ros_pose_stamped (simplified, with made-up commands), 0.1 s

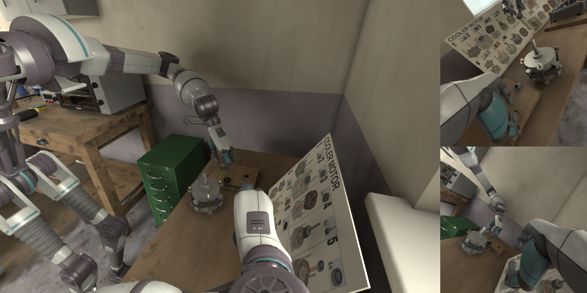R 771 -64 169, -9 56 -82, -14 81 57, 19, tips 24 31 133, 25 86 135, 8 54 93. L 600 294 41, -3 2 -100, -83 56 3, 8, tips 25 -38 133, 27 -78 135, 8 -54 93. Base. Camera 811 -359 535, -27 82 -51, 96 28 -4
right_pose: {position: {x: 0.7709, y: -0.0635, z: 0.1692}, orientation: {x: 0.081, y: -0.951, z: -0.296, w: 0.024}}
right_gripper: {position: 0.0191}
right_thumb: {thumb_x: 0.0244, thumb_y: 0.0307, thumb_z: 0.1334}
right_index: {index_x: 0.0254, index_y: 0.0862, index_z: 0.1351}
right_middle: {middle_x: 0.0084, middle_y: 0.0542, middle_z: 0.0925}
left_pose: {position: {x: 0.5999, y: 0.2945, z: 0.0413}, orientation: {x: 0.468, y: -0.884, z: -0.013, w: 0.008}}
left_gripper: {position: 0.0081}
left_thumb: {thumb_x: 0.0246, thumb_y: -0.0377, thumb_z: 0.1330}
left_index: {index_x: 0.0266, index_y: -0.0784, index_z: 0.1350}
left_middle: {middle_x: 0.0082, middle_y: -0.0540, middle_z: 0.0928}
base: {forward: 0.0000, left: 0.0000, turn_left: 0.000}

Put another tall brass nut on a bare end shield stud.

right_pose: {position: {x: 0.7711, y: -0.0636, z: 0.1688}, orientation: {x: 0.081, y: -0.951, z: -0.296, w: 0.024}}
right_thumb: {thumb_x: 0.0244, thumb_y: 0.0301, thumb_z: 0.1334}
right_index: {index_x: 0.0254, index_y: 0.0862, index_z: 0.1350}
right_middle: {middle_x: 0.0084, middle_y: 0.0548, middle_z: 0.0927}
left_pose: {position: {x: 0.5997, y: 0.2944, z: 0.0405}, orientation: {x: 0.467, y: -0.884, z: -0.014, w: 0.007}}
left_gripper: {position: 0.0080}
left_thumb: {thumb_x: 0.0247, thumb_y: -0.0378, thumb_z: 0.1330}
left_index: {index_x: 0.0266, index_y: -0.0783, index_z: 0.1350}
left_middle: {middle_x: 0.0082, middle_y: -0.0540, middle_z: 0.0930}
base: {forward: 0.0001, left: -0.0001, turn_left: 0.000}
